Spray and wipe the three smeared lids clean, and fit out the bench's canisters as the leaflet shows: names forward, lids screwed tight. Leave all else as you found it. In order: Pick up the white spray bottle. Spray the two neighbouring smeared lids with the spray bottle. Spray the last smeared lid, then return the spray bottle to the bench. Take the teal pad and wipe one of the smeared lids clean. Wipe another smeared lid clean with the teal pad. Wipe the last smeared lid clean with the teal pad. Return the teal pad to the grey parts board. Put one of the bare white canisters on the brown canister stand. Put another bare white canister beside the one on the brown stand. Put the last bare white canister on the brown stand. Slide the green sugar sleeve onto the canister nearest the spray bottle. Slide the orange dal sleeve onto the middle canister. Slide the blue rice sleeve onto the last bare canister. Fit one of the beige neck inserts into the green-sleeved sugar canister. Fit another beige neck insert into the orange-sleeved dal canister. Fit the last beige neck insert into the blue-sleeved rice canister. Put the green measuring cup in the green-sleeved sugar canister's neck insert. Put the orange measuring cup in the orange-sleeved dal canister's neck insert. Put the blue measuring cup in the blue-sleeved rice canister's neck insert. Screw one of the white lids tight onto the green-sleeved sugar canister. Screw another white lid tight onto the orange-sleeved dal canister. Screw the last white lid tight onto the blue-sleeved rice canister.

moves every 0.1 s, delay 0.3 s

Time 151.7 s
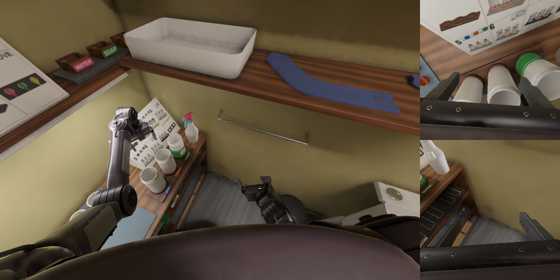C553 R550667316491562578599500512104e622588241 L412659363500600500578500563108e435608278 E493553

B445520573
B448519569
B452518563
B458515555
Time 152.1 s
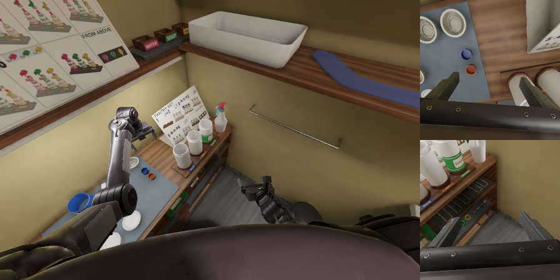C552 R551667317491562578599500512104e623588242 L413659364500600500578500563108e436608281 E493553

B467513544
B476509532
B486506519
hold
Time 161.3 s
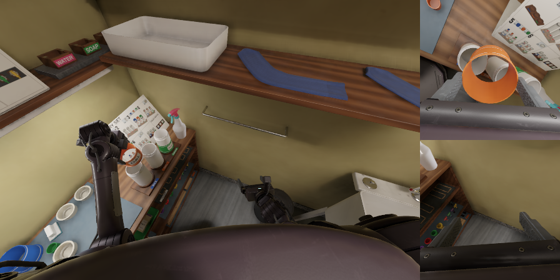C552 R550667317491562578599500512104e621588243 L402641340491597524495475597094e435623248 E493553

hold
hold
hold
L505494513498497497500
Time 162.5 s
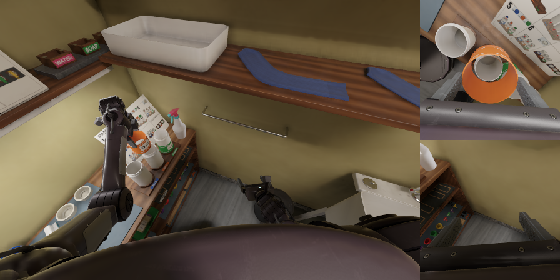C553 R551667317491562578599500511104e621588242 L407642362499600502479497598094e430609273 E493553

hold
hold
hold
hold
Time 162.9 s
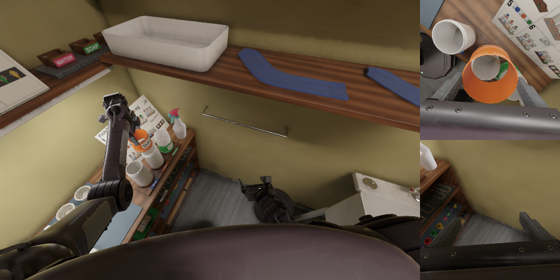C552 R551667317491562578599500512104e621588243 L408643365500600500477500597094e430605279 E493553

hold
hold
hold
hold
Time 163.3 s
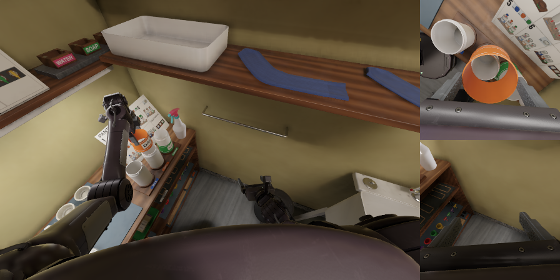C553 R551667317491562578599500512104e621588242 L408643365500600500478500597094e430605279 E493553

hold
L499499499
hold
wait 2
L508502495
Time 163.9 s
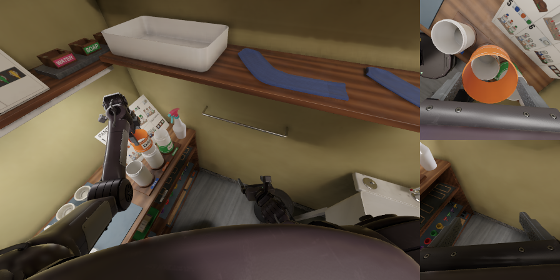C552 R551667317491562578599500512104e621588242 L407643365500600500478500597094e430605279 E493553

L515506492500499500500
L513510493
L507512496
L503512498
L501511498
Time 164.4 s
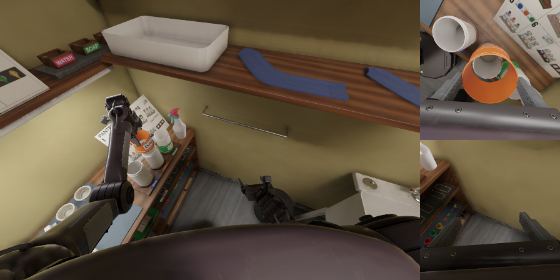C552 R551667317491562578599500512104e621588242 L411645364500600500477500597094e431606277 E493553

L499509499
L499509499
L499512499
L500517498
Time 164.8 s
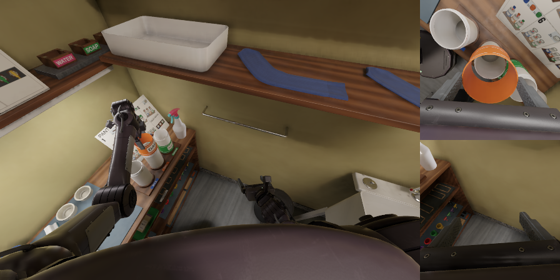C552 R551667317491562578599500512104e621588243 L413649363500600500477500597094e432608276 E493553

L500524498
L500531499
L500534499
L500534499
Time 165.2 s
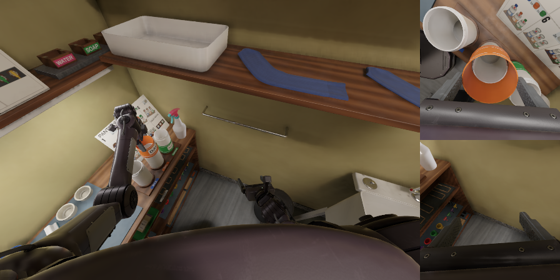C552 R551667317491562578599500512104e621588243 L413656363500600500477500597094e433608275 E493553

L500534499
L500533498
L499532498
L500530499
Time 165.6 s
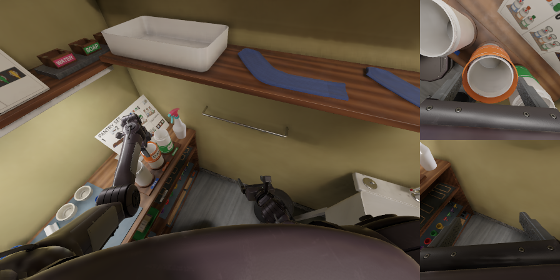C552 R551667317491562578599500512104e621588243 L413671363500600500477500597094e435608276 E493553

L500522499
L500513499
L499505499
hold
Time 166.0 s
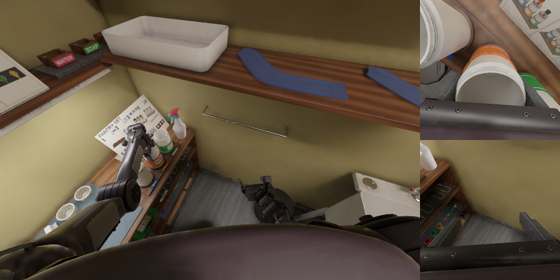C552 R551667317491562578599500512104e621588243 L413686363500600500477500597094e435606279 E493553

hold
hold
hold
L500499498500500500513
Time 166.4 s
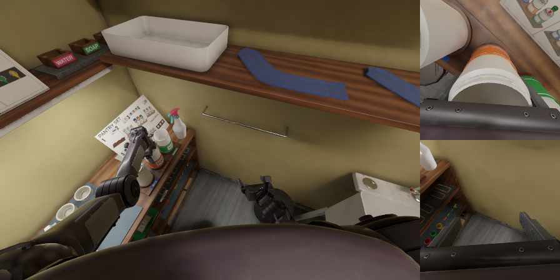C552 R551667317491562578599500512104e621588242 L413689363500600500477500597094e435604281 E493553

hold
hold
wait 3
L500491498
L500477498
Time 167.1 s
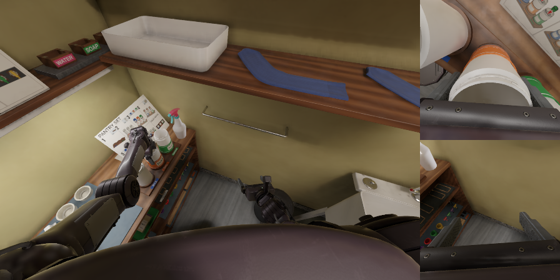C552 R551667317491562578599500512104e621588242 L413689363500600500477500597107e435604281 E493553

L500466498
L499460498
L498459499
L496461500500501499500
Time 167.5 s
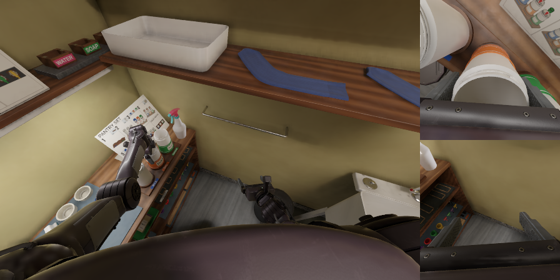C553 R551667317491562578599500512104e621588242 L413685363500600500477500597107e436606278 E493553

L486467501500503499500
L470474500500506500500
L459482493500509500500
R499499499 L455490483500510500500
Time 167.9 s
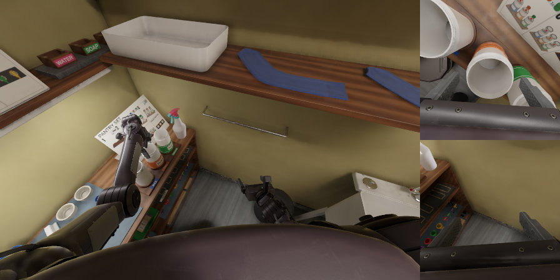C552 R551667317491562578599500512104e621588243 L412668363500600500477500597107e435608276 E493553

L456496474500510500500
L458500468500510500500
L460503466500510500500
L463506465500510500500
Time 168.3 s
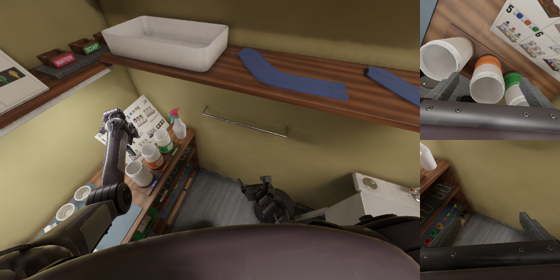C553 R551667317491562578599500512104e621588242 L396659361500600500489500599107e428607275 E493553

L465507463500510500500
L466508462500509500500
L467509462500509500500
L468510461499510500500
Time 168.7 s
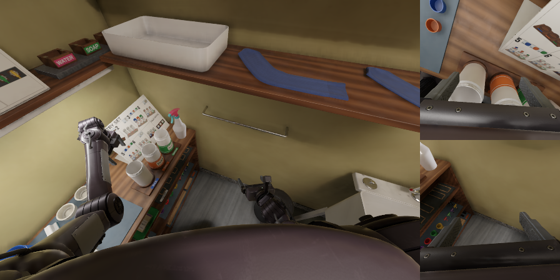C552 R551667317491562578599500512104e621588243 L379661347500600501505499600107e423611268 E493553

L469511460499510501500
L469511460500510501500
L470512460500510500500
L471512460500510500500
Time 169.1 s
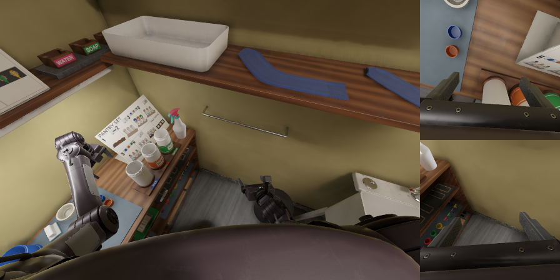C552 R551667317491562578599500512104e621588243 L364665330501600500520500598107e420615260 E493553

L472512459500509500500
L472513458500509500500
L475512462500509500500
L480510468500508501500
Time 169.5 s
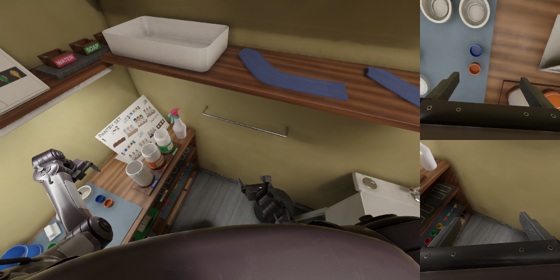C552 R551667317491562578599500512104e621588243 L350671313501600500535500594107e418616253 E493553

L487506479500505501500
L495502491
L500499498
hold
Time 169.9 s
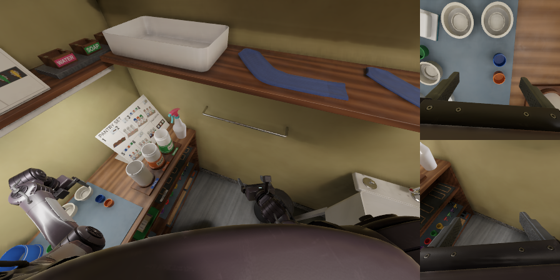C552 R551667317491562578599500512104e622588243 L339676297500600500547499588107e415617248 E493553

hold
hold
hold
hold
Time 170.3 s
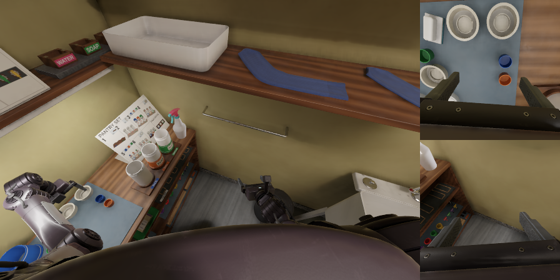C552 R551667318491562578599500512104e621588243 L338677295500600500548500588107e414616247 E493553

L502499500
hold
L501499499
hold
hold
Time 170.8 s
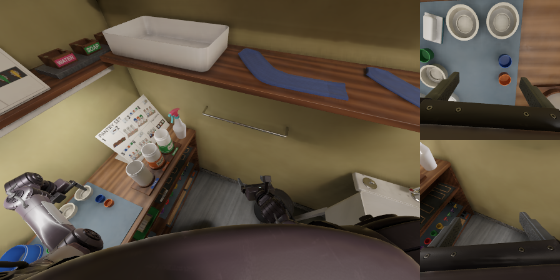C552 R551667317491562578599500512104e621588243 L338677295500600500548500588107e414617247 E493553

B495506498
B485515495
B475526492
B467534490
B461540488
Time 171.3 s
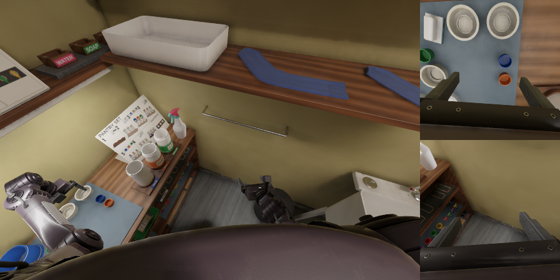C553 R550668317491562578599500512104e621588243 L337676294500600500548500588107e413616246 E493553

B459542487
B460541488
B464537489
B470531490
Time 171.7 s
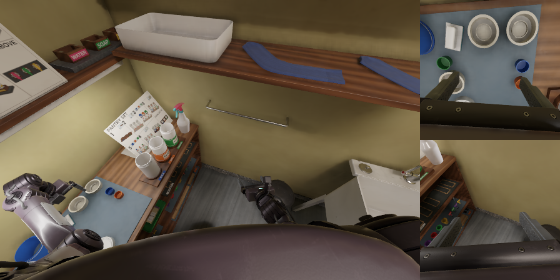C552 R551667317491562578599500512104e623588246 L338677294500600500548500588107e416617249 E493553

B479522493
B489512496
hold
hold
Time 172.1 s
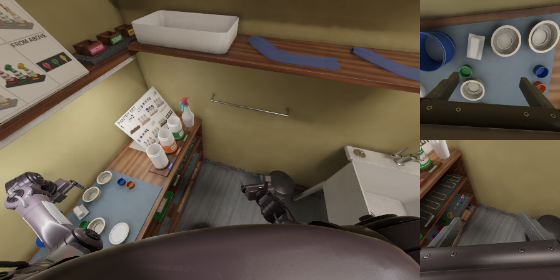C552 R552667318491562578599500511104e624588246 L339677296500600500548499588107e416617249 E493553

hold
hold
hold
hold
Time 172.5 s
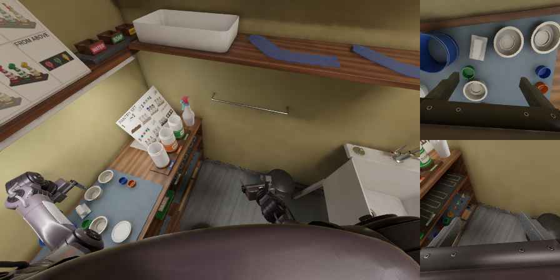C552 R551667318491562578599500511104e621588243 L338677296500600500548500588107e414617247 E493553

hold
hold
hold
hold
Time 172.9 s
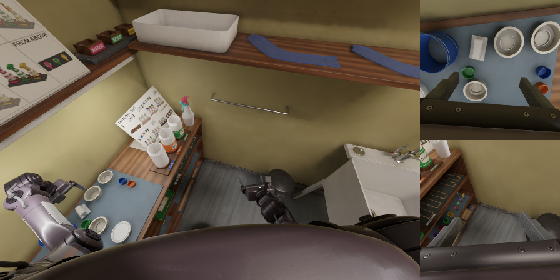C552 R551667317491562578599500512104e622588243 L338677295500600500548500588107e414617247 E493553

L492503486500503500500
L482508471500507500500
L475512461500509500500
L472514458500510500500
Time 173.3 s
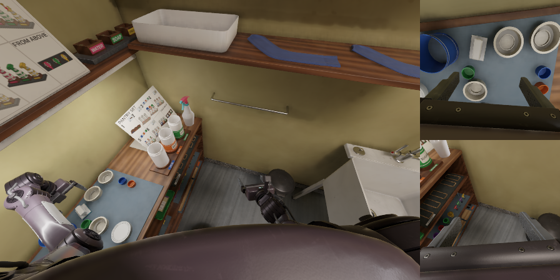C552 R551667317491562578599500511104e621588243 L338677295500600500549500587107e414617247 E493553

L472515457500510500500
L473514458500510500500
L477512463500509501500
L483509470500507501500
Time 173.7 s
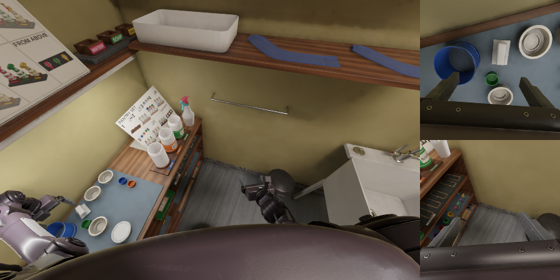C552 R551667317491562578599500512104e622588243 L326683278501600500561500580107e408614242 E493553

L492504483
L498500494
hold
hold
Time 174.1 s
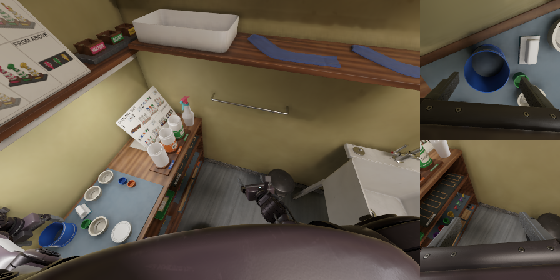C552 R551667318491562578599500512104e622588243 L317688264500600500570500572107e399609237 E493553

hold
L501508499500501500500
L502517499
L501519499
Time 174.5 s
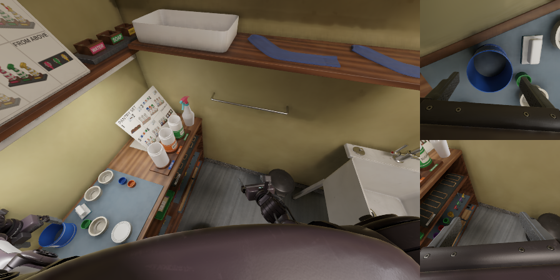C552 R551667318491562578599500512104e621588243 L317688264500600500570500572107e398609236 E493553

L500516499
L501509500
hold
hold
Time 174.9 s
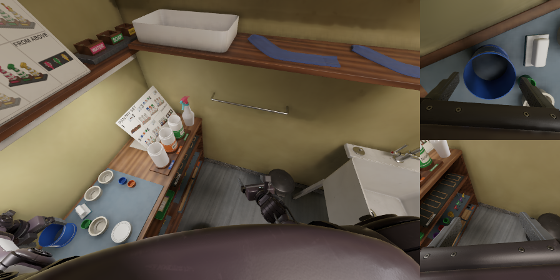C552 R551667318491562578599500512104e622588243 L317696263500600500570500571107e396607237 E493553

L502499498500500500487
hold
hold
hold
